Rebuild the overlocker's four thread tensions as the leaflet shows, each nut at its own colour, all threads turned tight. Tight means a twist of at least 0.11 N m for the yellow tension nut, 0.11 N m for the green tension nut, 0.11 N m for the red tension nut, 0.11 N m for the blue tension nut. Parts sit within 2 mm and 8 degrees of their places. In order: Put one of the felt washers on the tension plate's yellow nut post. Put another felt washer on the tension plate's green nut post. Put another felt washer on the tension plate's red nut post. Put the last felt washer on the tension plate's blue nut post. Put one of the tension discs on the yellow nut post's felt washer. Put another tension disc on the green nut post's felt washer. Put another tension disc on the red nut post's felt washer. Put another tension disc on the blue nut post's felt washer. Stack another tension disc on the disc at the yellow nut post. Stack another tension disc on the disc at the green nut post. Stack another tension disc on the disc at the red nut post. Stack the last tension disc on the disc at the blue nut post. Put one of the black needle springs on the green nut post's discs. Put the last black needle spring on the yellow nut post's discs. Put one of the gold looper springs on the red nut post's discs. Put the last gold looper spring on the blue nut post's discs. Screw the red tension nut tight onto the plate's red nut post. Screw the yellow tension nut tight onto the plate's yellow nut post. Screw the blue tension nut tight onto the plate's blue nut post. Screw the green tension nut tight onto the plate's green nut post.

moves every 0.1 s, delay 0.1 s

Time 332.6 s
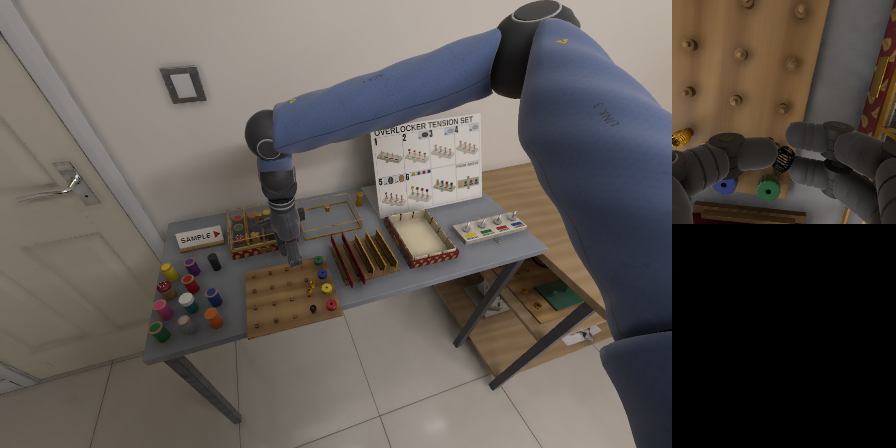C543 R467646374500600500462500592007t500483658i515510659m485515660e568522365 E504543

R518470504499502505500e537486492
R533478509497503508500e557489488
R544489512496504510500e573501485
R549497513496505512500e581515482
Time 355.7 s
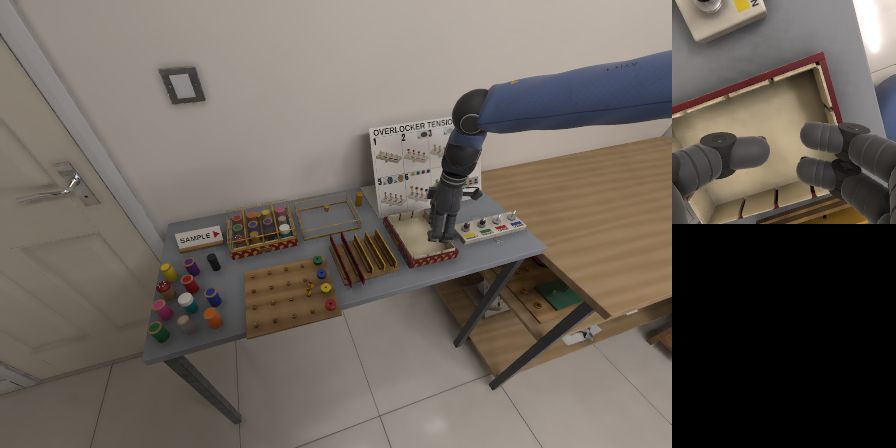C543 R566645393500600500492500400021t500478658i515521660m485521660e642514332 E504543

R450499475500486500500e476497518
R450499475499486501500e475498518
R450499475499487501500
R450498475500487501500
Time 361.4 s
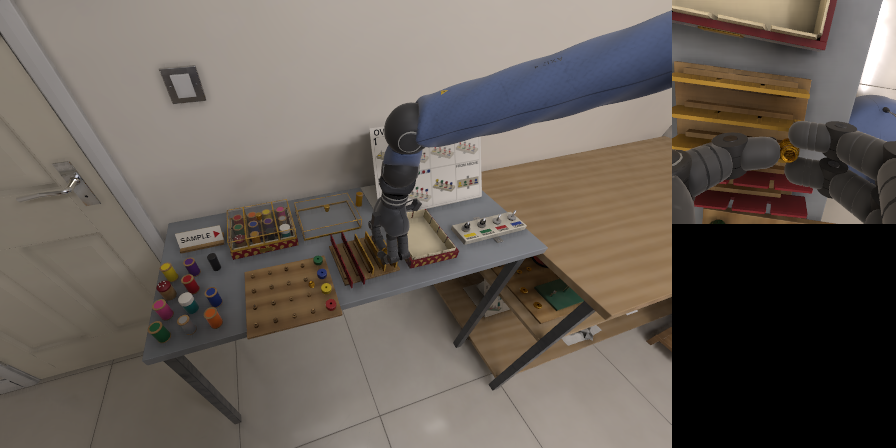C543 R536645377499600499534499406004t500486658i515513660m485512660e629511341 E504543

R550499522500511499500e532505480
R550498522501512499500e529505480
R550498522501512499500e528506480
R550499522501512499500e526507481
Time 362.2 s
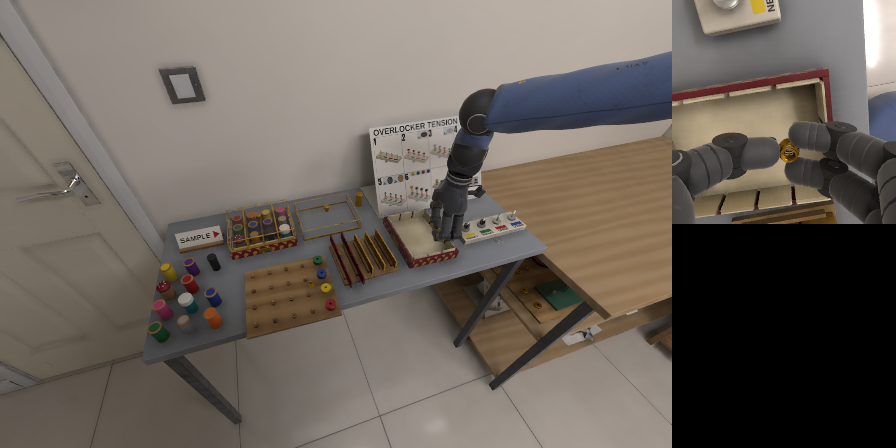C543 R578645396498600499501499400004t500486658i515513660m485512660e650515325 E504543

R549498522501511499500e513506489
R549498522501511499500e510504491
R549498522500512499500e508506494
R550499521500512499500e507509496
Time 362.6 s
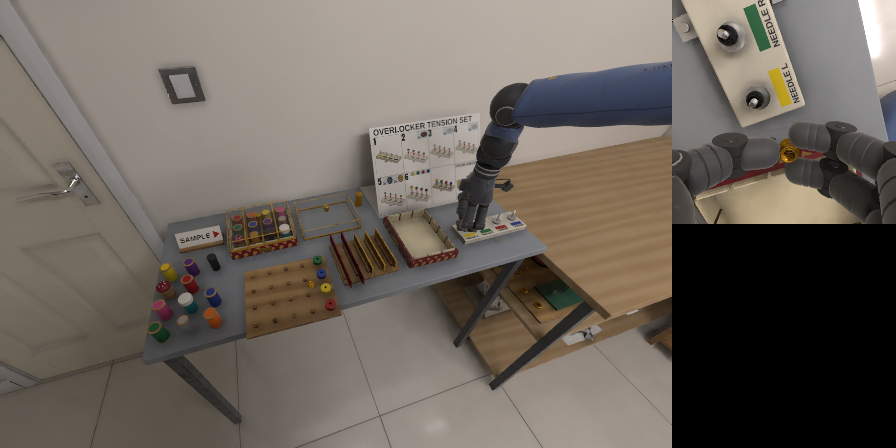C543 R599645406499600499484499401004t500486658i515513660m485512660e655517321 E504543

R550499521500512499500e506507496
R549499521501512499500
R544498520501512499500
R537499516501511499500
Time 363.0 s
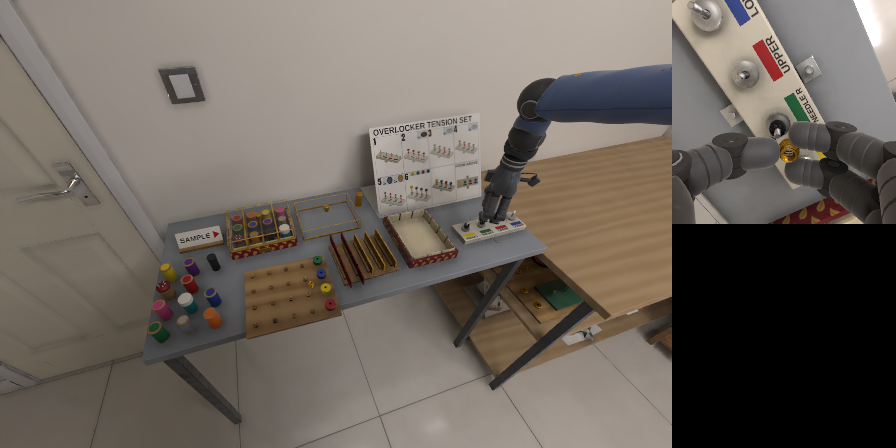C543 R620645415499600499467499406004t500486658i515513660m485512660e657520320 E504543

R527501512501509499500
R516504507500507499500
R507502503500505499500
hold
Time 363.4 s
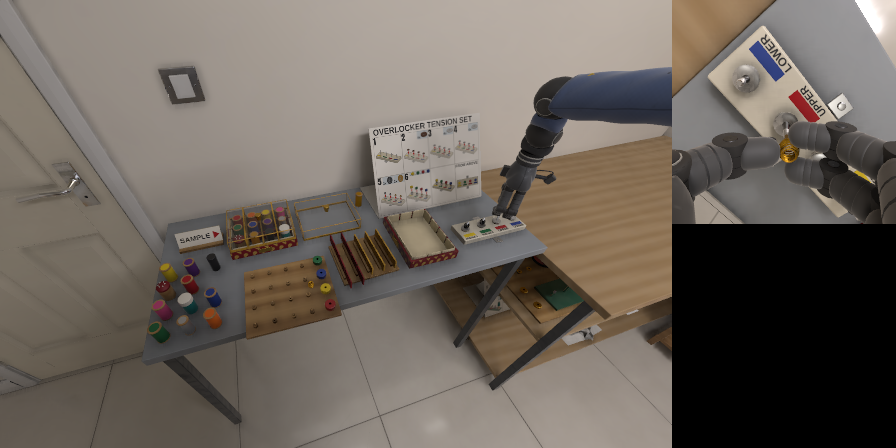C543 R631647420499600499455499411004t500486658i515513660m485512660e657522320 E504543

hold
hold
R498499499
R498500498
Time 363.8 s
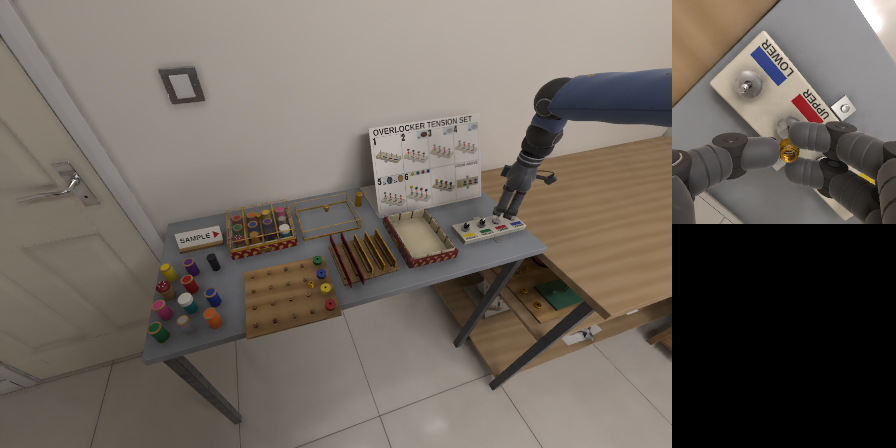C543 R631647420499600500454499411004t500486658i515513660m485512660e657522320 E504543

R497501497i500497498m500499500
R498502497
R498503498e501510502
R499504499e502514502
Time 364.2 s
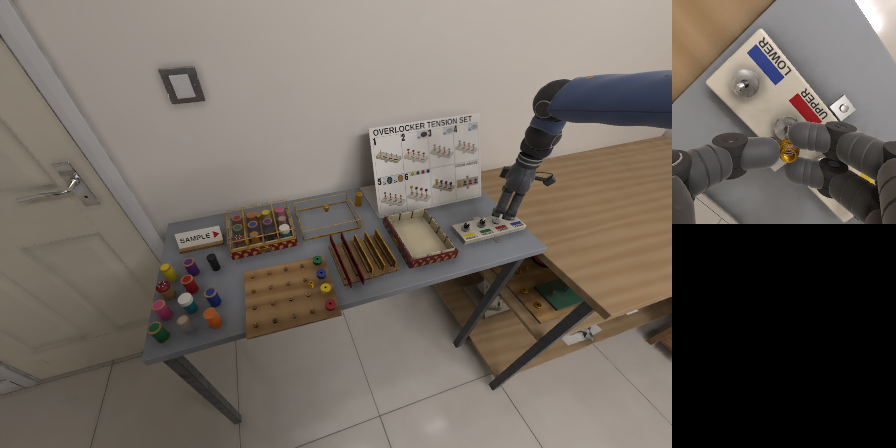C543 R631648419499600500454499411004t500486658i515512659m485512660e658524320 E504543

R500505499e502514502
R499505499t500501500i500498499
R499504499
R498504499
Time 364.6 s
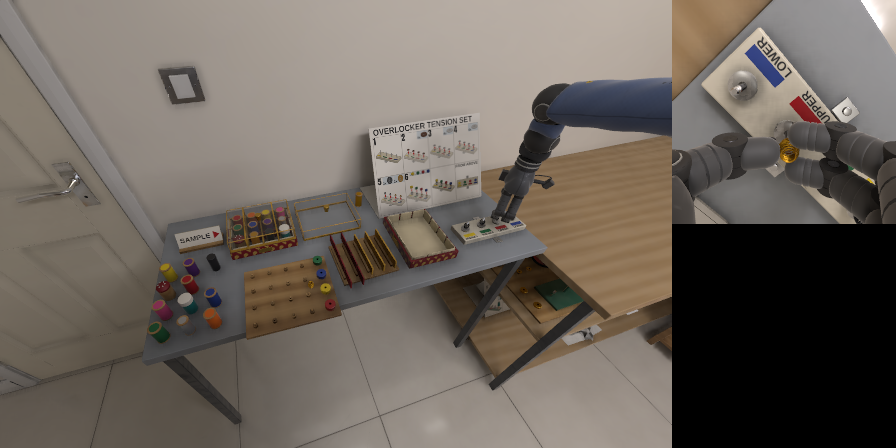C543 R631651419499600500454499411004t500485659i515512659m485512660e658527320 E504543

R499504499
R499504499
R499504499
R499504499
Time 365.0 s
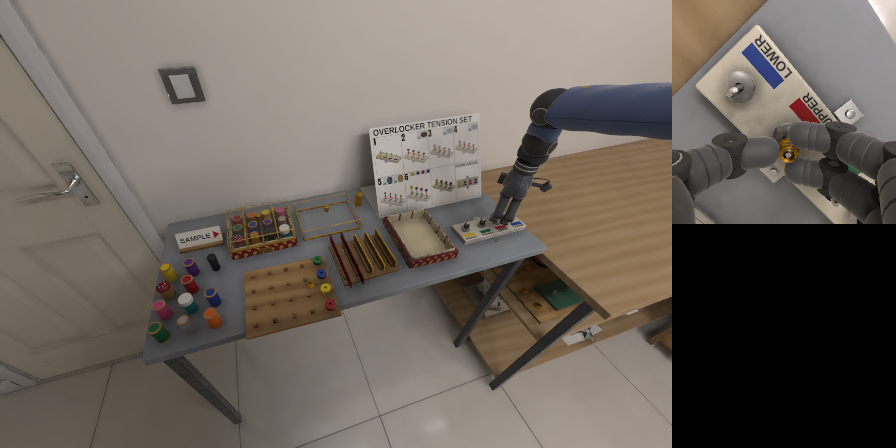C543 R631653419499600499454499411005t500485659i515512659m485512660e658528321 E504543

R499504499
hold
Rt500502499
hold
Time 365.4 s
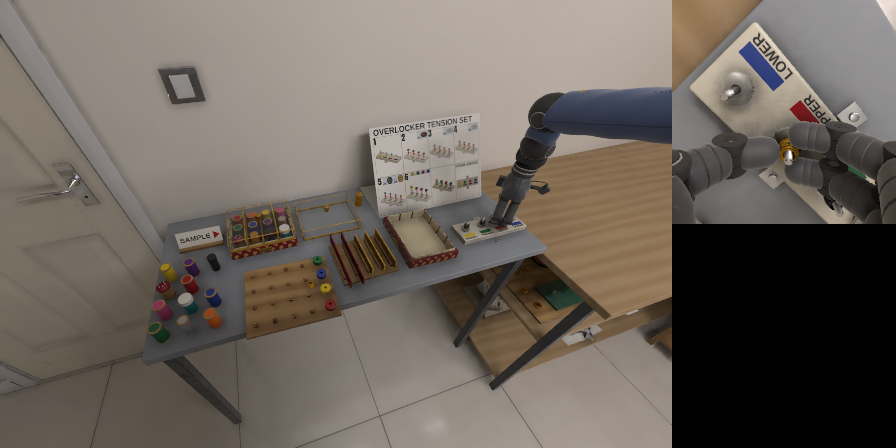C543 R631655419499600500454499411005t500485659i515512659m485512660e658529321 E504543

hold
Rt500501500i500499500
Rt500499500i500499500m500499500
Rt500498500i500502500m500502500
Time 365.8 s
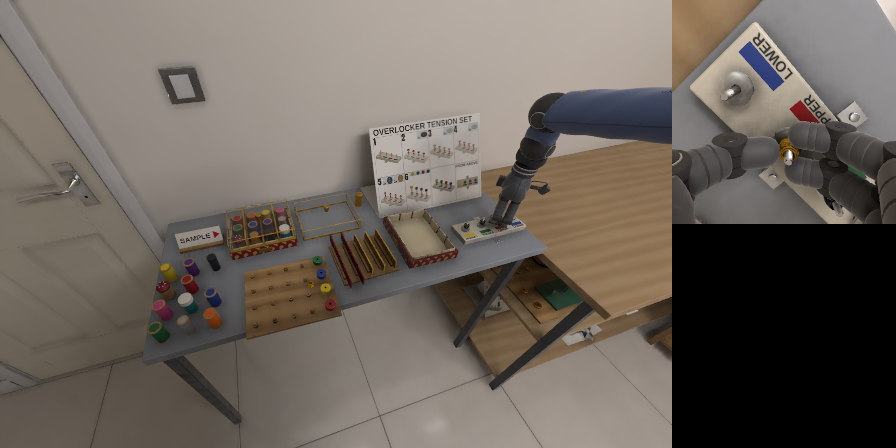C543 R631655419499600500454499411005t500485659i515513660m485512660e658529321 E504543

Rt500497500i500503500m500503500
Rt500496500i500505500m500505500
Rt500494500i500507500m500508500
hold
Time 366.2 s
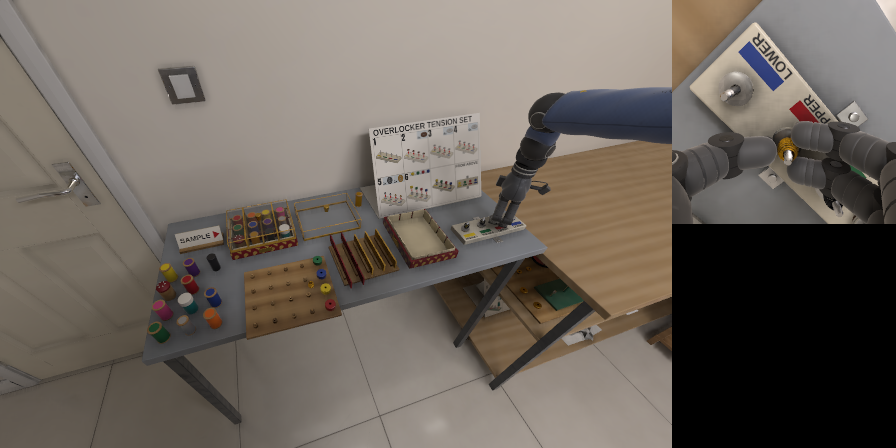C543 R631655419499600500454499411012t500481659i515516660m485515660e658529321 E504543

hold
hold
hold
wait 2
R499494499
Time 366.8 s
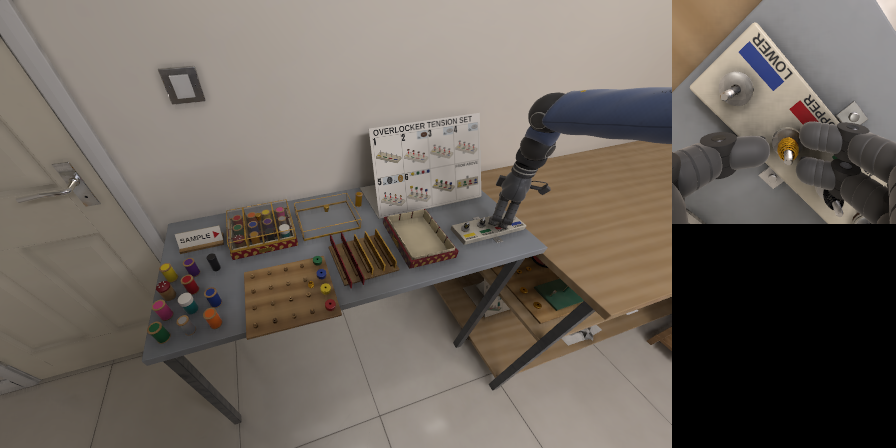C543 R631655419499600500454499411021t500477659i515521660m485521660e658529321 E504543

R499488499
R495480497500499500500
R487474495
R475476490500498500500
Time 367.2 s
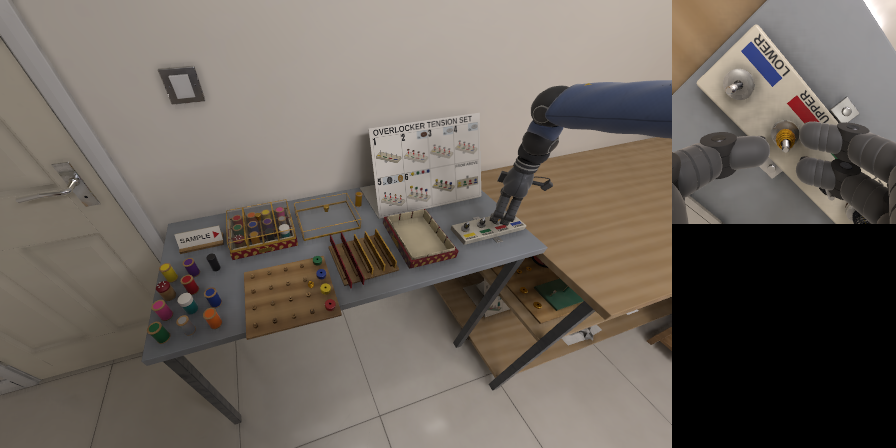C543 R628648418499600500455499411021t500477659i515521660m485521660e659526319 E504543

R461486484500497500500
R452495480500496500500e496496503
R447498479500496500500e493497507
R448498479500496500500e492497508
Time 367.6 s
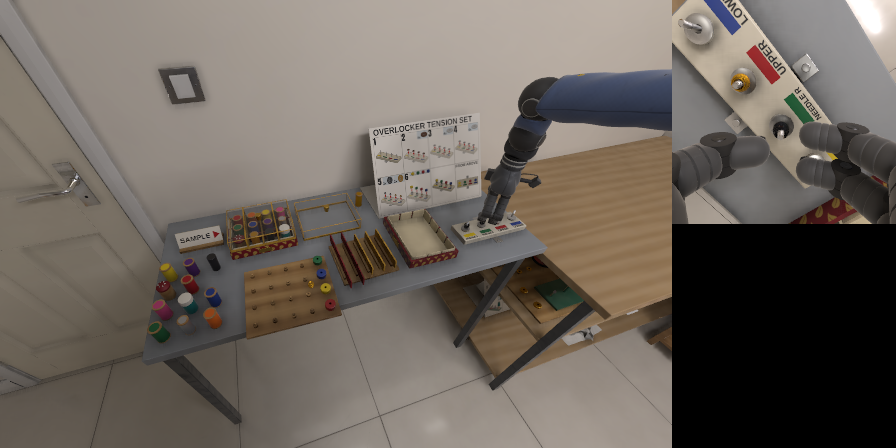C543 R611645411500600500460500409021t500477659i515521660m485521660e658523320 E504543

R448498479499496500500
R448499478499497500500
R447499478500497501500
R448499478500496501500e487499513
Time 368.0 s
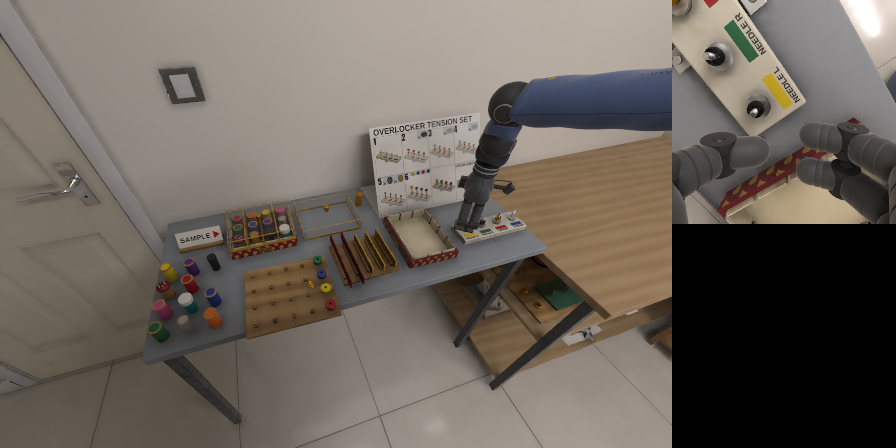C543 R589645403500600501464501407021t500477659i515521660m485521660e654522324 E504543

R449499479499496501500
R448498479499496501500
R448499479500496500500
R448499479500496500500e479499519
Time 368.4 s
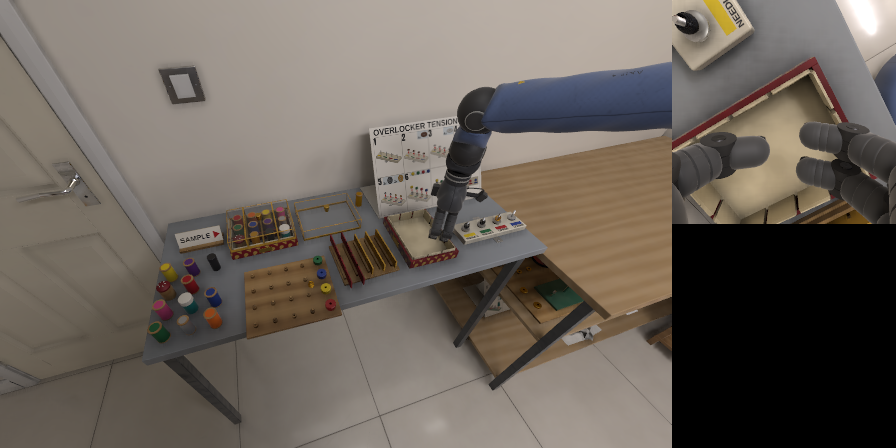C543 R568645394500600501470501405021t500477659i515521660m485521660e647521330 E504543

R448498479500496501500e477498519
R448498479500497501500e476499519
R449499478499497500500e475501520
R449499478499496500500e472501521
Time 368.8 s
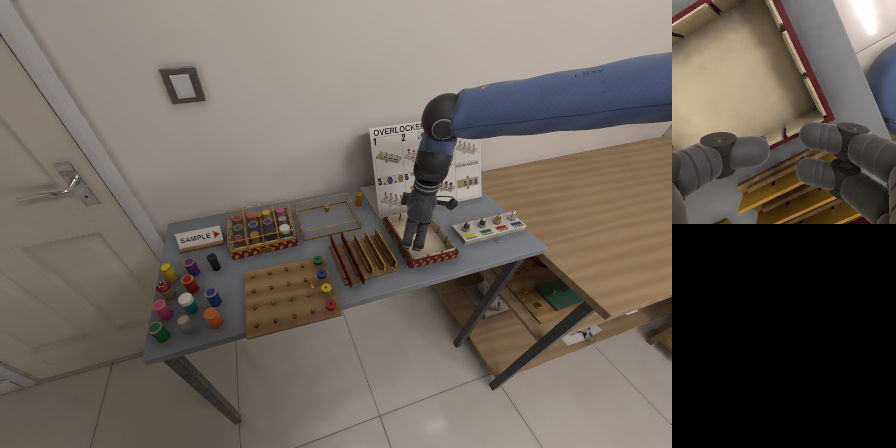C543 R547645385500600501474501403021t500477659i515521660m485521660e636519339 E504543

R448498479500496501500e469502521
R448499479500496501500e467502521
R449499479500496500500e466502521
R448498479500497500500e463501521
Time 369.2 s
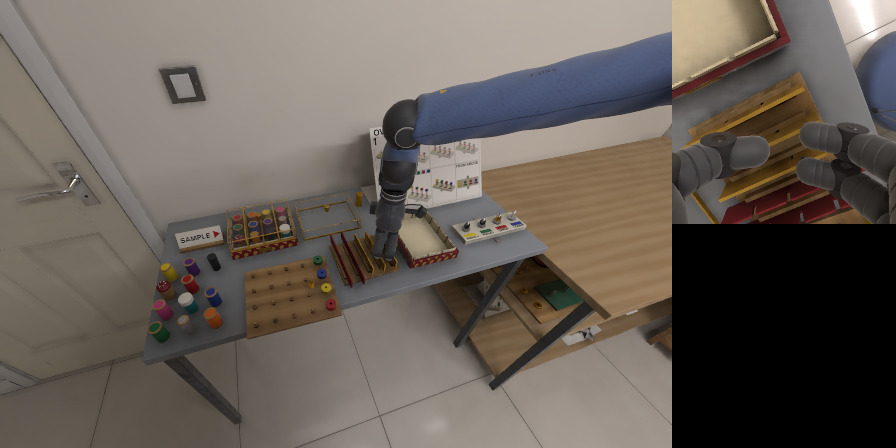C543 R526645377500600501480501402021t500477659i515521660m485521660e621519348 E504543

R448498478500497500500e462501520
R448499479500496501500e461502518
R449499479499496501500e459502517
R449500479499496500500
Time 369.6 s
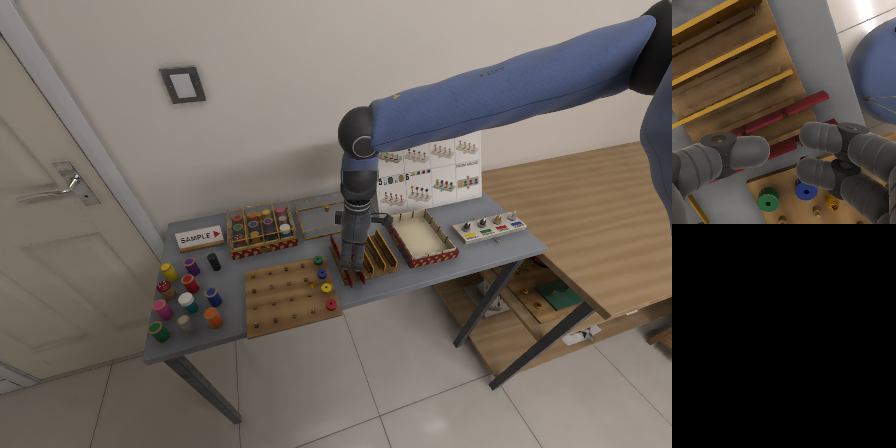C543 R505645368500600501485501401021t500477659i515521660m485521660e604518356 E504543

R448501479500496500500
R452506480500496500500
R460511483500497501500
R471514488500497501500
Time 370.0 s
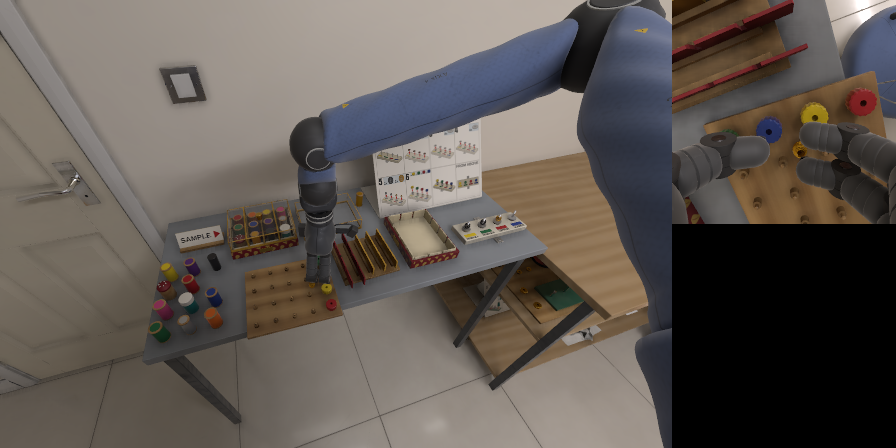C543 R486648361501600501491501400021t500477659i515521660m485521660e585521363 E504543

R484516492500497501500
R493512496e494508503
hold
hold
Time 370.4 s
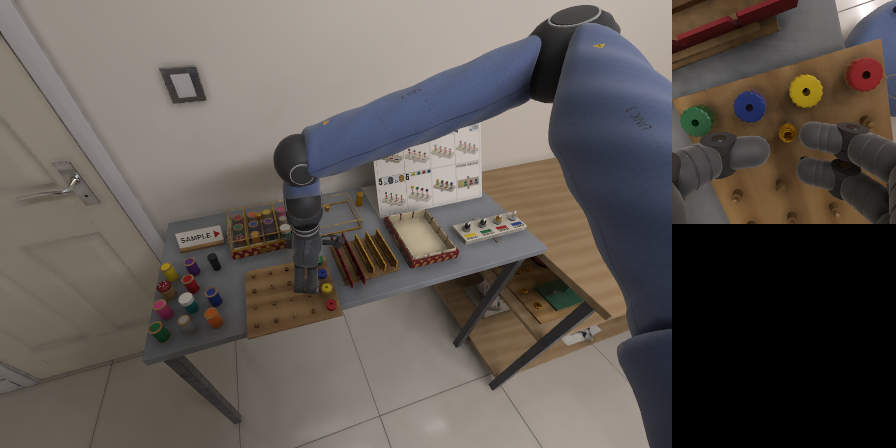C543 R481653359500600500493500400021t500477659i515521660m485521660e580524364 E504543

hold
R499500499
R499503500
R500505500
R500505499
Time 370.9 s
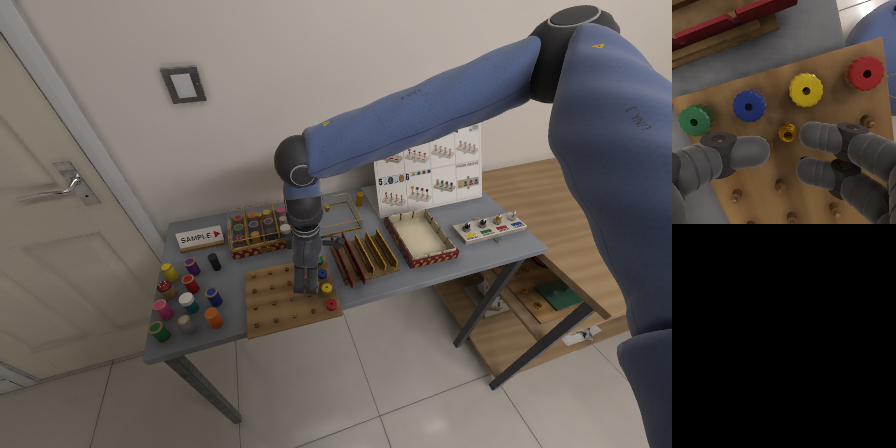C543 R481654359500600500493500400021t500477659i515521660m485521660e580525364 E504543

R500505499
R499505499
R499505499
R499505499
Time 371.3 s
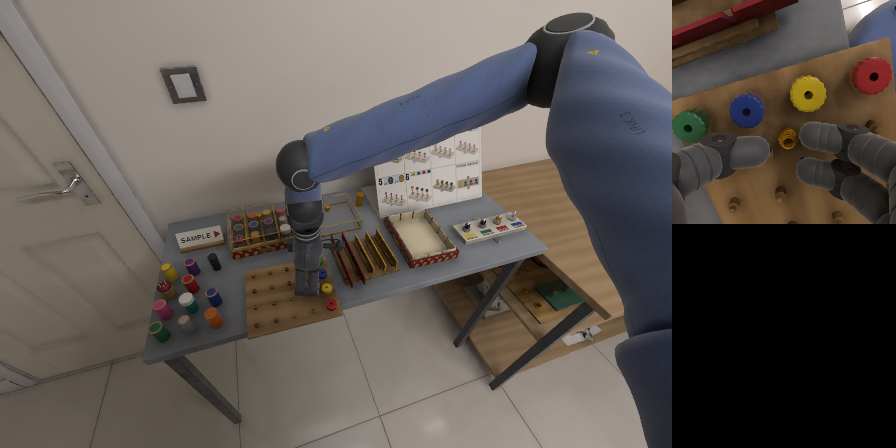C543 R482656359500600500493500400021t500477659i515521660m485521660e580527365 E504543

R499505500
R499504500
R499504499
R499505499
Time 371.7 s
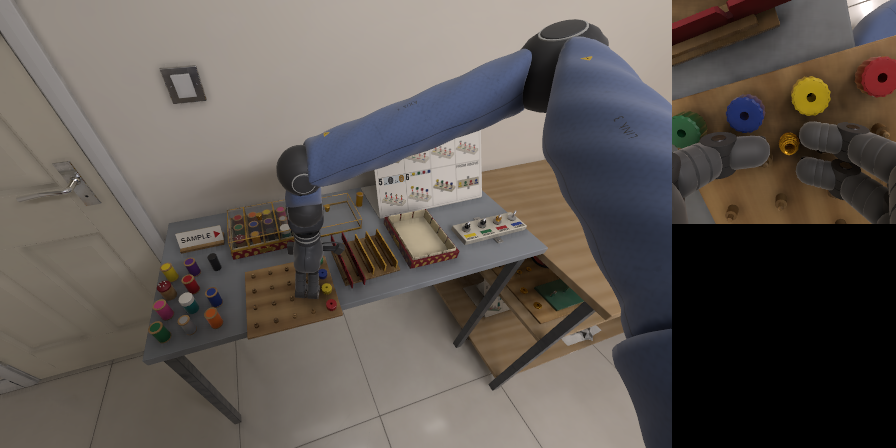C543 R482659359500600500493500400021t500477659i515521660m485521660e580529365 E504543

R499504499
hold
hold
hold
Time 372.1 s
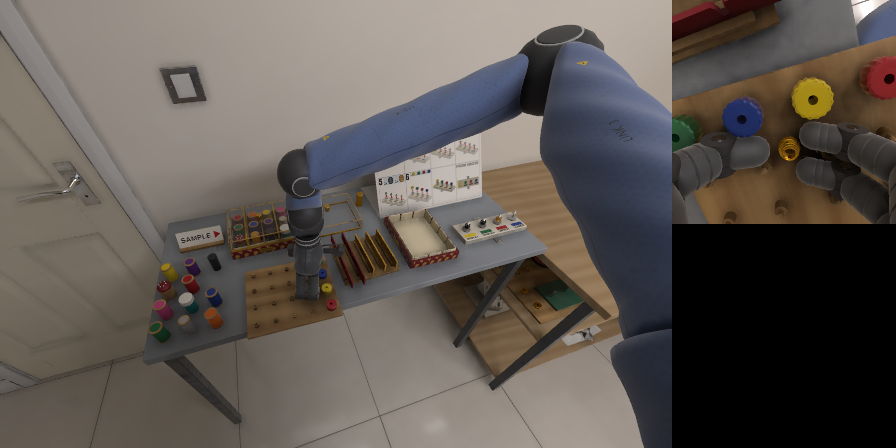C543 R482660359500600500493500400021t500477659i515521660m485521660e580530365 E504543

Rt500507500i500495500m500495500
hold
Rm500495500
Rt500504499i500495500m500495500
Ri500495500m500495500
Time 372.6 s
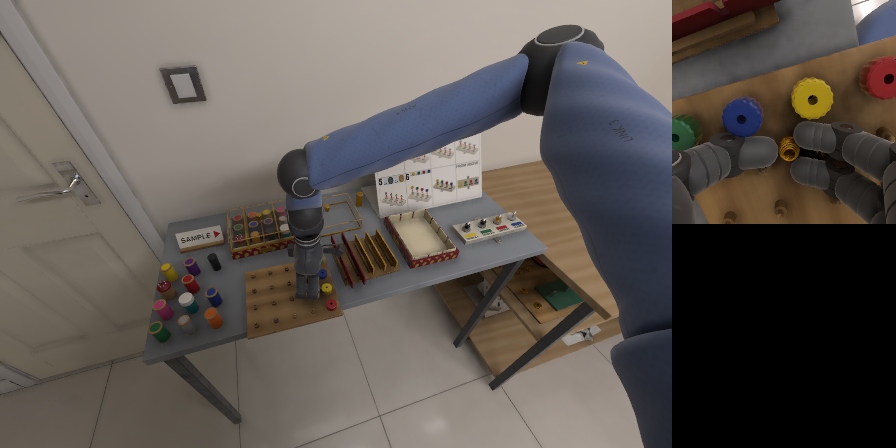C543 R482660359500600500493500400009t500484659i515516660m485515660e580530365 E504543

Rt500503500i500495500m500495500
Rt500499500i500500499m500499500
Rt500500499i500500499m500499499
Rt500502498i500499499
